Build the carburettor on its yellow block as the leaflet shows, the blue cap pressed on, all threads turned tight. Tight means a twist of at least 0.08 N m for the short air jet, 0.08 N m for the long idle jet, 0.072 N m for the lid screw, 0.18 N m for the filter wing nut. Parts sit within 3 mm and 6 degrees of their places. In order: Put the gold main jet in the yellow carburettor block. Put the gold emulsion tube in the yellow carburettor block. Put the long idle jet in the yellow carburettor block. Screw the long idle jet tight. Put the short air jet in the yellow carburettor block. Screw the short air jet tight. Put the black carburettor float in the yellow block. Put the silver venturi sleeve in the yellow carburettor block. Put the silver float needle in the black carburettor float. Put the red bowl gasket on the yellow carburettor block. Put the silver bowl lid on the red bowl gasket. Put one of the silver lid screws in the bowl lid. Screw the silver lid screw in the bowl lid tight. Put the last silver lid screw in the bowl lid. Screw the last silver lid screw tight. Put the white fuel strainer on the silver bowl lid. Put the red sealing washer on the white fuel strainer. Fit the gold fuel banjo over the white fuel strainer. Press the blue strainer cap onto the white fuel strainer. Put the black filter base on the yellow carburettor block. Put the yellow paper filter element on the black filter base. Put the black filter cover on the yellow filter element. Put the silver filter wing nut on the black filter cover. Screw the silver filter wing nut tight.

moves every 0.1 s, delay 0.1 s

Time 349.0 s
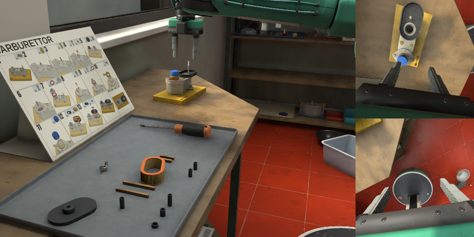C520 R580533594499600499560501580110e653491651 L503556572499600501592502461061e512500478

L493502444499496499500e493500450
L493502444499496499500e496501450
L494504445500496499500e499503449
L494505445500495500500
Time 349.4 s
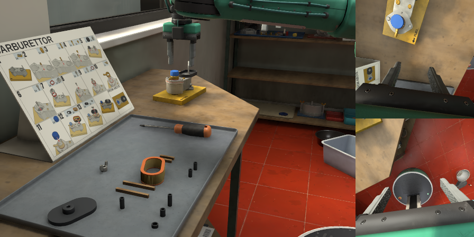C520 R580533594499600499560501580110e653492651 L500557551500600501594501466061e510500460

L494506444499495500500
L494507445499496500500
L493507445499496500500
L494507446499496499500e512504455
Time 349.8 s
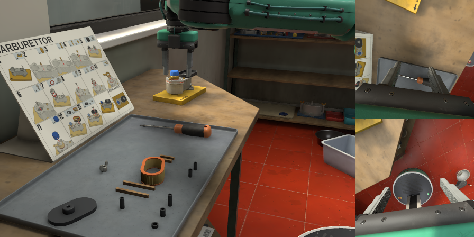C520 R580533594499600499560501580110e653492651 L496561524499600501596501473061e513503431

L494507447500496499500
L494507446500496500500
L494507446499496500500
L494506447499496500500
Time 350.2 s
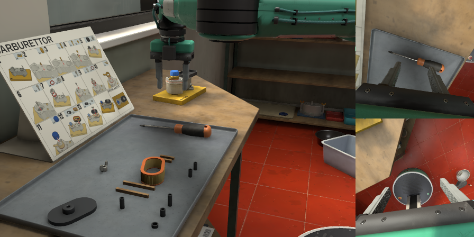C520 R580533593500600499560501580110e653491651 L493565500500600501598501479061e521506410

L494506446500496500500
L494506446500496500500
L494506446500496500500
L494506447500496500500
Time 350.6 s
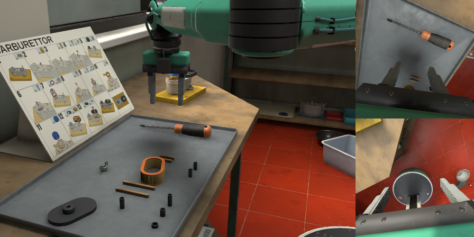C520 R580533593500600499560501580110e653491651 L490568476500600501599500485061e534508392

L494507447499496500500
L494507447499495500500
L494507447500495500500
L494509448500496501500e526505479
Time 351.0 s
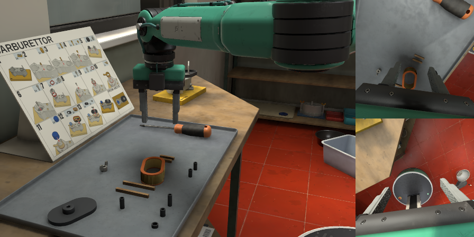C520 R580533593500600499560501580110e653491651 L486572452500600501600500492061e547509380

L495512452499497501500e523506483
L497516465499497500500e514504491
L498518480e506501497
L500513492500499500500e501500500
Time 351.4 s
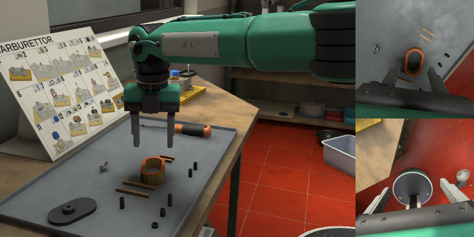C520 R580533593500600500560501580110e653492651 L484579436500600501600500496061e554511375

L501506498e499500502
L501501500e498500502
L501500500e498500502
Le498500502
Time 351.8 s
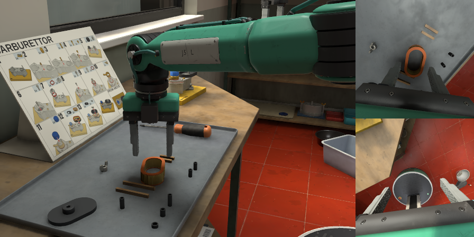C520 R580533593500600499560501580110e653492651 L484581435500600501600500497061e554511374

hold
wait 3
L502498501
L502498502
hold
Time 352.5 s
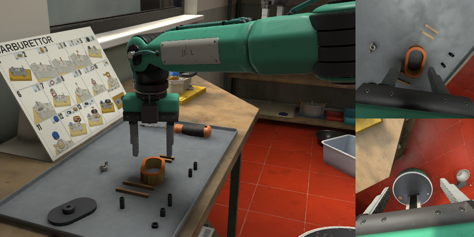C520 R580533593500600499560501580110e653492651 L484581436500600501600500497061e554511374

hold
hold
L501510499
L501520499
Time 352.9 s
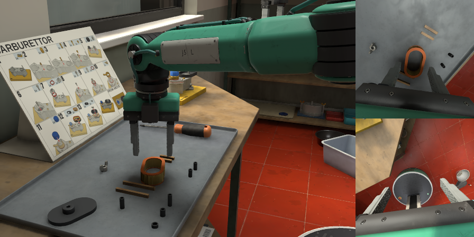C520 R580533593500600499560501580110e653492651 L484581436500600501600500497061e554511375

L501520499
L501514500
L501507500
L501502500
